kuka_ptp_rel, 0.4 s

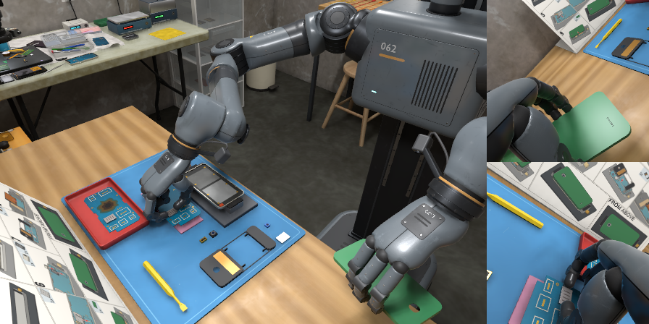R joints 47 60 -50 104 42 -77 68, 649 -244 818, -4 1 -100, 96 -28 -5, 7, tips 17 29 108, 25 61 109, 6 44 69, -13 40 61. L joints 61 76 -50 105 -102 63 -155, 570 164 911, -1 1 -100, -94 34 1, 67, tips 17 -6 124, 27 -90 125, 6 -90 124, -16 -90 121. Torso joints 521. Camera 933 226 1355, -58 -54 -61, -67 74 -1

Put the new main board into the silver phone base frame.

R: PTP_REL {A1 0.20, A2 0.10, A3 0.18, A4 0.14, A5 0.26, A6 -0.30, A7 -0.09}
R: GRIP(0.0)
R: SET_middle({middle_x 0.0, middle_y 0.1, middle_z -3.3})
R: SET_ring({ring_x -0.1, ring_y 1.0, ring_z -2.4})
L: GRIP(52.0)
